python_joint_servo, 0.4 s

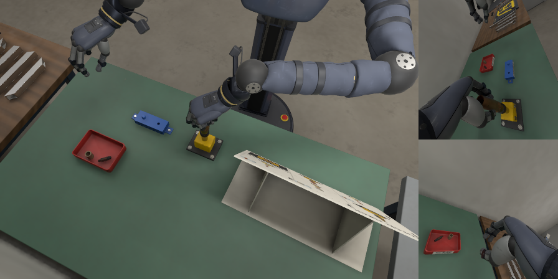R joints 119 75 -122 124 37 -79 91, 533 -414 252, 28 -20 -94, 77 -54 34, 20, tips 16 29 124, 24 64 125, 7 64 126, -10 41 66, -22 39 60. L joints 82 16 -87 89 77 -54 10, 535 -93 160, 0 0 -100, -43 90 0, 19, tips 14 -28 124, 23 -63 125, 6 -61 125, -10 -43 56, -22 -42 51. Torso joints 774. Camera 909 50 830, -43 -15 -89, -33 94 0
right.servo_j([2.079, 1.315, -2.122, 2.160, 0.638, -1.384, 1.589])
right.gripper.move(0.020)
right.move_thumb(0.016, 0.029, 0.124)
right.move_index(0.024, 0.064, 0.125)
right.move_middle(0.007, 0.064, 0.126)
right.move_ring(-0.010, 0.041, 0.066)
right.move_little(-0.022, 0.039, 0.060)
left.servo_j([1.436, 0.282, -1.513, 1.547, 1.339, -0.944, 0.169])
left.gripper.move(0.019)
left.move_thumb(0.014, -0.028, 0.124)
left.move_index(0.023, -0.063, 0.125)
left.move_middle(0.006, -0.061, 0.125)
left.move_ring(-0.010, -0.043, 0.056)
left.move_little(-0.022, -0.042, 0.051)
torso.move(0.774)

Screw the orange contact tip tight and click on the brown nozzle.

right.servo_j([2.077, 1.314, -2.123, 2.161, 0.635, -1.384, 1.592])
right.move_index(0.023, 0.065, 0.125)
right.move_middle(0.007, 0.065, 0.126)
right.move_ring(-0.010, 0.041, 0.065)
right.move_little(-0.021, 0.039, 0.060)
left.servo_j([1.452, 0.268, -1.551, 1.612, 1.129, -0.989, 0.560])
left.gripper.move(0.005)
left.move_thumb(0.017, -0.052, 0.116)
left.move_index(0.021, -0.049, 0.120)
left.move_middle(0.005, -0.052, 0.121)
left.move_ring(-0.010, -0.042, 0.056)
left.move_little(-0.021, -0.041, 0.052)
torso.move(0.775)
